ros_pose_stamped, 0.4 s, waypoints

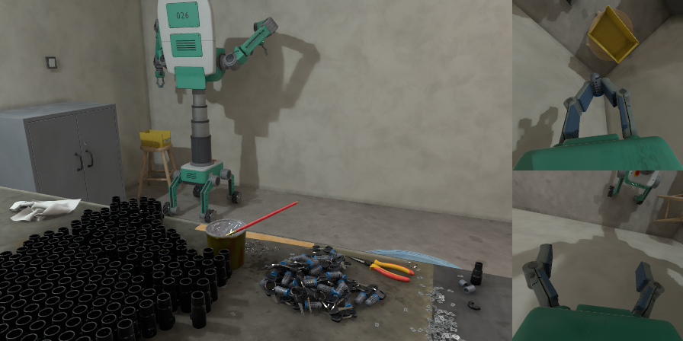R 450 -309 1238, 0 0 -100, 0 100 0, 116. L 306 592 972, 0 0 -100, -84 54 0, 12. Base. Camera -2533 -1616 1248, 87 39 -29, 41 -91 0
right_pose: {position: {x: 0.4505, y: -0.3085, z: 1.2378}, orientation: {x: 0.000, y: -1.000, z: 0.000, w: 0.001}}
right_gripper: {position: 0.1160}
left_pose: {position: {x: 0.3058, y: 0.5918, z: 0.9716}, orientation: {x: 0.482, y: -0.876, z: -0.001, w: 0.001}}
left_gripper: {position: 0.0117}
base: {forward: 0.0000, left: 0.0000, turn_left: 0.000}

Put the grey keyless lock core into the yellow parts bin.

right_pose: {position: {x: 0.4508, y: -0.3074, z: 1.2379}, orientation: {x: 0.000, y: -1.000, z: 0.000, w: 0.001}}
left_pose: {position: {x: 0.2591, y: 0.6140, z: 0.8195}, orientation: {x: 0.613, y: -0.790, z: 0.002, w: 0.000}}
left_gripper: {position: 0.0086}
base: {forward: 0.0001, left: -0.0001, turn_left: 0.000}
